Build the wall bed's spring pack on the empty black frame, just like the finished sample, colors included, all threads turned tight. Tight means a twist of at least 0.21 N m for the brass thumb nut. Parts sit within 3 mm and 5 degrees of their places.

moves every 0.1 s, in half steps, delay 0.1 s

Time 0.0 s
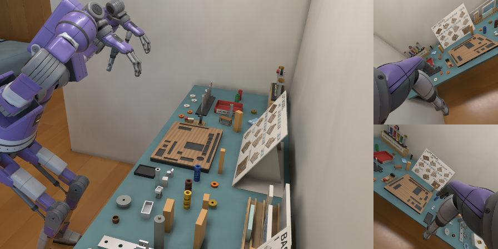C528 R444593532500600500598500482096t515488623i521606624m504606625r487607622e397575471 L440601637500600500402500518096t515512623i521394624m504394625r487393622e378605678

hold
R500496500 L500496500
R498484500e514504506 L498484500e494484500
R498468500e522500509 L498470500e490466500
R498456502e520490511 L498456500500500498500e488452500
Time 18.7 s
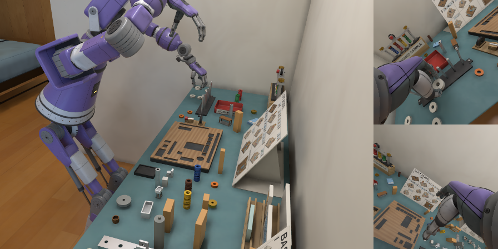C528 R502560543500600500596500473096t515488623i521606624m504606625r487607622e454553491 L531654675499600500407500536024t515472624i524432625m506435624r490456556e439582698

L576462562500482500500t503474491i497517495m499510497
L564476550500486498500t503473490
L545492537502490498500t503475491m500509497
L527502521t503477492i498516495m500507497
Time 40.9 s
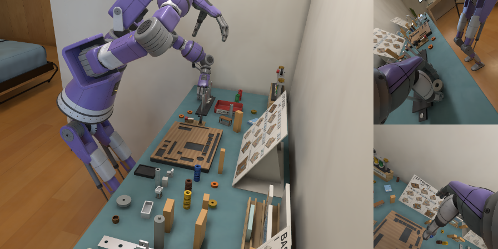C528 R523560549500600500596500473096t515488623i521606624m504606625r487607622e475553497 L530682690500600501516499599039t515480624i523427625m506426625r490460566e477597698

Lt500495500i500504500m500505500
Lt500496500i500503500m500505500
Lt500494499m500503499r500500499
Lt501483495i499509498m500508497r500500497
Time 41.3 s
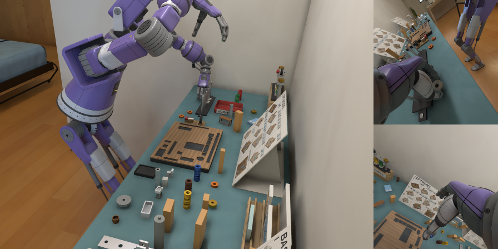C528 R523560549500600500596500473096t515488623i521606624m504606625r487607622e475553497 L530682690500600501514499599028t515475625i524433625m506432626r490460566e477597698

Lt503472490i498514495m499512494
Lt503474491r500500497
Lt503474491i498515495m500514495r500500497
L500500500t502474491
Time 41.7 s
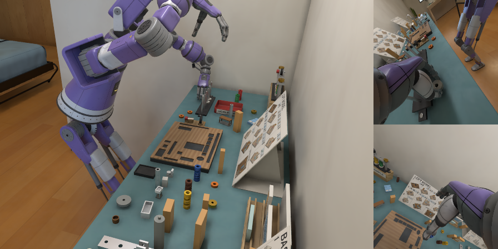C528 R523560549500600500596500473096t515488623i521606624m504606625r487607622e475553497 L530682690500600501514499599024t515473624i523435625m505433624r490460563e477597698

Lr500500497
L496496498500496500500t502475491i498513496m499513495r500500497
L490490496500488500500t502477493i498512497m499512496
L480480495500478498500t502479493i498511497m499511496r500499497
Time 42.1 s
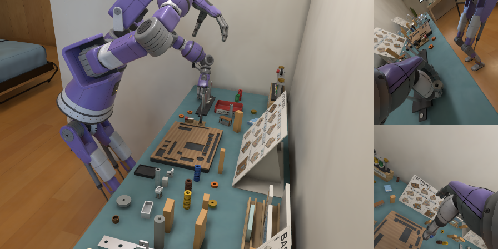C528 R523560549500600500596500473096t515488623i521606624m504606625r487607622e475553497 L529681690500600501512499599024t515473624i524435625m506433625r490460559e475596699

L472472491500468500500t502480494m500510496
L462462485500458500500t502481494i499510497
L455456481498450500500t502482495m500509497r500499499e417440527
L453452481498446500500t501483495e407442521
